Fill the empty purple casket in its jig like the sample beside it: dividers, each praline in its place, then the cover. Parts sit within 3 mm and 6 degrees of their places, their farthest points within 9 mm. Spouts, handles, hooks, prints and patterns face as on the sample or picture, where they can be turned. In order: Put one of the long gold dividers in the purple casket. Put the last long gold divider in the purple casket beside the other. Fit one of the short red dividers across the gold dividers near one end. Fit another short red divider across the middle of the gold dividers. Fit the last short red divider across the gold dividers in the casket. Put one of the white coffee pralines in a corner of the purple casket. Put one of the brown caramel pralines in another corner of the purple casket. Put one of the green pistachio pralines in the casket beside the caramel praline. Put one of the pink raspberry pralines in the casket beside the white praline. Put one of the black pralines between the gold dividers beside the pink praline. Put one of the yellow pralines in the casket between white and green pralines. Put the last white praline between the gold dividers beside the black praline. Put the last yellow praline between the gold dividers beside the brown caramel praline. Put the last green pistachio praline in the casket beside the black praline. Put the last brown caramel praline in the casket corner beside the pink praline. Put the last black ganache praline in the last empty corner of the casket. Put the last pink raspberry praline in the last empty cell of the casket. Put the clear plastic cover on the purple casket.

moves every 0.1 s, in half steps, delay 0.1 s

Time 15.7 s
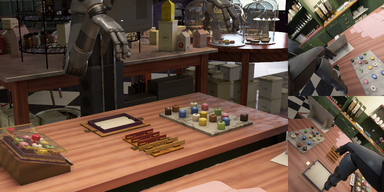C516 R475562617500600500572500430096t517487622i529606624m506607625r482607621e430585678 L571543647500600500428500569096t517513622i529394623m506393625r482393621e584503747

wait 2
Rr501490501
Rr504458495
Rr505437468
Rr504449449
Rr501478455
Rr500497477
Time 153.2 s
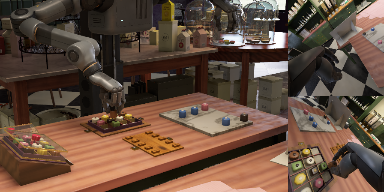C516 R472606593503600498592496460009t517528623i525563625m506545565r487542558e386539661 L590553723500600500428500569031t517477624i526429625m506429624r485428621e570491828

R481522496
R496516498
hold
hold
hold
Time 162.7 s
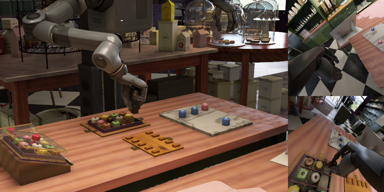C516 R493609609503600500593498536006t517530623i525562625m506544566r487542559e401542649 L590553723500600500428500569031t517477624i526429625m506429624r485428621e570490828

hold
hold
hold
R498508500
R500518498500500498500
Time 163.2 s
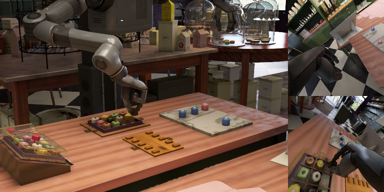C516 R493610609502600500593498536006t517530623i525562625m506544566r487542559e401542648 L590553723500600500427500569031t517477624i526429625m506429624r485428621e570491828

R500524498
R500526498
R500522500
R500516500t500504499i499495498
R500508500t500501500i500498500
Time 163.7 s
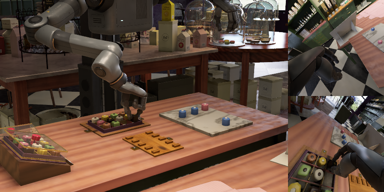C516 R492616609503600500593498536006t517530623i525562625m506544566r487542559e402545649 L590553723500600500427500569031t517477624i526429625m506429624r485428621e570491828

R500504500t500499500i500501500
R500502500i500502500
Rt500498500i500502500
Rt500497500i500502500
Rt501493500i501506500m500500501r500500501
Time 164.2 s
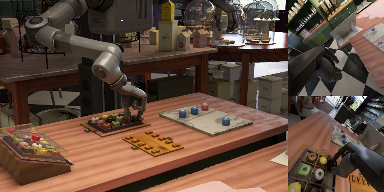C516 R493617609503600500593498536009t516529623i525564625m506544566r487542559e402546649 L590553723500600500427500569031t517477624i526429625m506429624r485428621e570491828

Rt501491500i501506500m500500505r500499504
Rt501491500m500500506r500499505
Rt500492500m500500506r500499505
Rm500500504r500500504
R500498500m500500503r500500503
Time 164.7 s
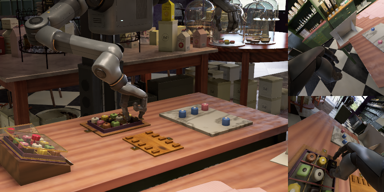C516 R493617609503600500593498536019t517522623i526571625m506544572r487540564e402546649 L590553723500600500427500569031t517477624i526429625m506429624r485428621e570491828

R498488500t500495501
R500472500t500497501
R506452503500504500500t500503500
R521442510498510500500t500505500
R549452525500518500500
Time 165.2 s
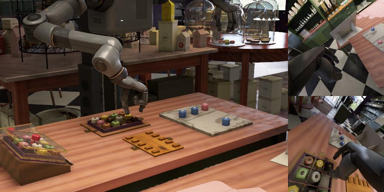C516 R494610609502600500594498534022t517519624i526571625m506544575r487540566e401543649 L590553723500600500428500569031t517477624i526429625m506429624r485428621e570491828

R572468535500526500500
R589484543500532500500
R593494545500532500500
R593498547500532500500
R595498549500534498500
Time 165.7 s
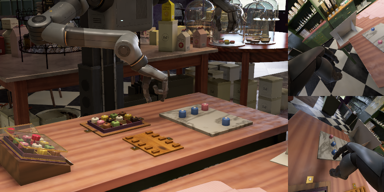C516 R514604620502600500600498509019t517522624i526571625m506544575r487540566e405544646 L590553723500600500427500569031t517477624i526429625m506429624r485428621e570491828

R595496547500534498500
R595496549500532498500
R595498547500532500500
R595498547500534500500
R593498547498534500500
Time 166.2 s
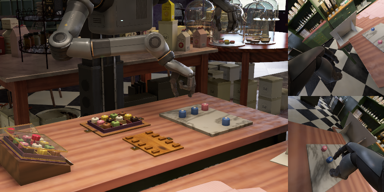C516 R540603633502600500598498478019t517522624i526571625m506544575r487540566e424560647 L590553723501600500427500569031t517477624i526429625m506429624r485428621e570491828

R587500544498530500500
R572510537500520498500
R551520525500510498500
R523526512
R504522502500502500500
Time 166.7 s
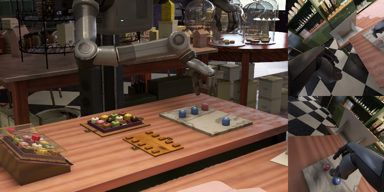C516 R559606642502600499592498460019t517522624i526571625m506544575r487540566e446569653 L590553724500600500427500569031t517477624i526429625m506429624r485428621e570491828

R498514500
hold
hold
hold
R500510500
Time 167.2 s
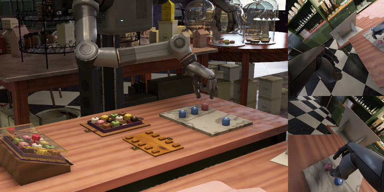C516 R559608642502600499591498459019t517522624i526571625m506544575r487540566e446570654 L590553723500600500428500569031t517477624i526429625m506429624r485428621e570491828

R500522500
R500530500500498498500
R500532498t500502500i500496500
R500528500t500505500i500493500
R500520500
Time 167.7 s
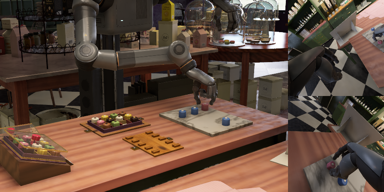C516 R559615642502600499592498460017t517523624i525569625m506544575r487540566e446572655 L590553723500600500428500569031t517477624i526429625m506429624r485428621e570491828

Rt500505500i500493500
Rt500499500i500497500
R500502500t500503499i499494498m500500499r500500499
Rt501507498i500493497m500500497r500500497
hold
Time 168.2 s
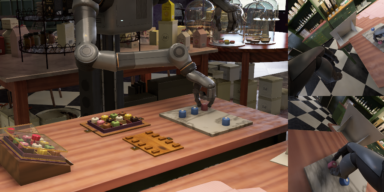C516 R560616642502600499592497460011t517525624i525562625m506544574r487540566e446572656 L590553723500600500427500569031t517477624i526429625m506429624r485428621e570491828

Rt501508498i499494498m500500497r500500497
Rt501507499m500500497r500500497
Rm500500497r500500497
R500498500m500500497r500500497
R500488500
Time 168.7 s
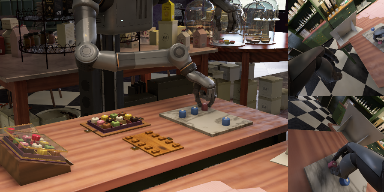C516 R560617642502600499592498460009t517527623i525562625m506544569r487540561e446572656 L590553723500600500427500569031t517477624i526429625m506429624r485428621e570491828

R498476498m500500497r500501498
R487458493
R473448487
R441464470
R413488456
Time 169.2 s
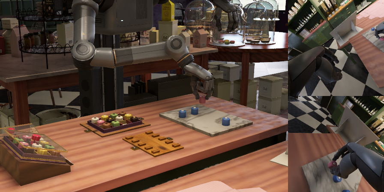C516 R557608641503600499592497460009t517527623i525562625m506544566r487541559e443570654 L590553723500600500427500569031t517477624i526429625m506429624r485428621e570491828

R401498450
R401498450e407466491
R403498449
R403498449
R403500451
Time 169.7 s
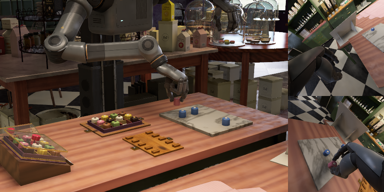C516 R531607628503600499592497460009t517527623i525562625m506544566r487541559e419563652 L590553723500600500428500569031t517477624i526429625m506429624r485428621e570491828

R403500451
R403500449
R403498449
R401500450
R403500451
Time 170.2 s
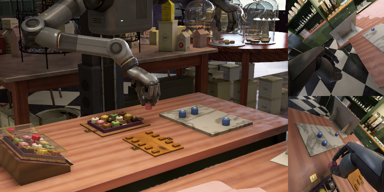C516 R502606613503600499592497460009t517527623i525562625m506544566r487541559e397548654 L590553723500600500428500569031t517477624i526429625m506429624r485428621e570491828

R413502454
R426508461
R455516476
R483522492
R498518498
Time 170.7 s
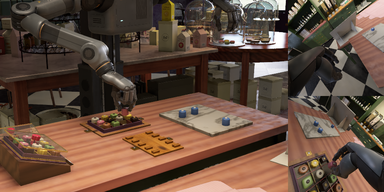C516 R484608603503600499592497460009t517527623i525562625m506544566r487541559e387533657 L590553723500600500427500569031t517477624i526429625m506429624r485428621e570491828

hold
hold
R500498502
R500500502
R500508500
R500516500
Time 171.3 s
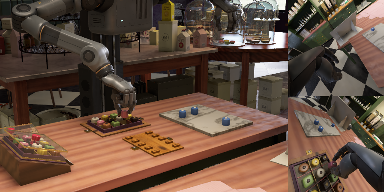C516 R484610603503600499592497460009t517527623i525562625m506544566r487541559e388535657 L590553723500600500427500569031t517477624i526429625m506429624r485428621e570491828

R500522500502500500500
R498524500
R498520500
R500516502t501505499i500495499r500501499
R500510500t500502500i500498500r500501500
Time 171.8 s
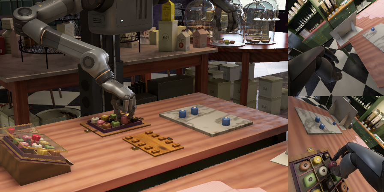C516 R484615603503600500592498460009t517527623i525562625m506544566r487541559e389538658 L590553723500600500428500569031t517477624i526429625m506429624r485428621e570491828

Rt500499500i500501500r500499500
R500502500t500499500i500501500r500499501
Rt500498500i500502500
Rt500497500i500502500
Rt500495500i500505500m500500501r500500501
